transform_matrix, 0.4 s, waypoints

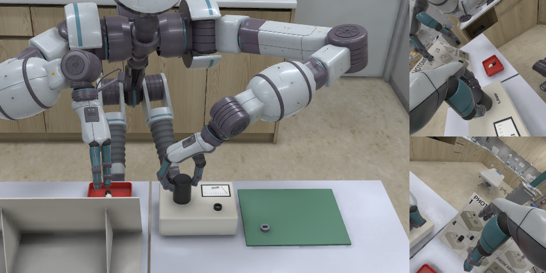R 610 -198 986, 0 0 -100, 100 0 0, 119, tips 21 -14 152, 30 130 154, 6 130 155. L 579 27 868, 1 -1 -100, 9 100 0, 44, tips 21 -24 153, 30 -89 155, 5 -89 154. Camera 1825 -279 1935, -78 23 -58, 25 97 5
right matrix: 0.001 1.000 0.000 0.610 1.000 -0.001 0.000 -0.198 0.000 0.000 -1.000 0.986; gripper: 0.119; thumb: 0.021 -0.014 0.152; index: 0.030 0.130 0.154; middle: 0.006 0.130 0.155
left matrix: -0.996 0.086 0.009 0.579 0.086 0.996 -0.006 0.027 -0.009 -0.005 -1.000 0.868; gripper: 0.044; thumb: 0.021 -0.024 0.153; index: 0.030 -0.089 0.155; middle: 0.005 -0.089 0.154

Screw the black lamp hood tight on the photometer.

right matrix: 0.000 1.000 0.000 0.610 1.000 0.000 0.000 -0.198 0.000 0.000 -1.000 0.986
left matrix: -0.667 0.745 -0.004 0.579 0.745 0.667 0.003 0.029 0.004 -0.001 -1.000 0.868; gripper: 0.030; thumb: 0.023 -0.040 0.150; index: 0.030 -0.074 0.152; middle: 0.006 -0.082 0.152
